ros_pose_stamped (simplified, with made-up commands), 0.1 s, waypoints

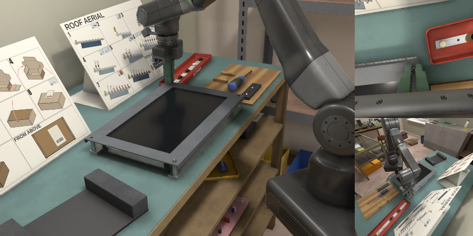R 634 205 59, 0 0 -100, 59 -80 0, 7. Base. Camera -507 599 549, 83 -30 -47, -36 -93 -4
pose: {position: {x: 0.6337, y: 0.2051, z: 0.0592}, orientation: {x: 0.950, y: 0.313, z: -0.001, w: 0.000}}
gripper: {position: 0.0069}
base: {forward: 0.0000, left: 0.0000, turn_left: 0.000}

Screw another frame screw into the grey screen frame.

pose: {position: {x: 0.6337, y: 0.2048, z: 0.0599}, orientation: {x: 0.947, y: 0.321, z: -0.001, w: 0.001}}
gripper: {position: 0.0149}
base: {forward: -0.0001, left: -0.0001, turn_left: 0.000}
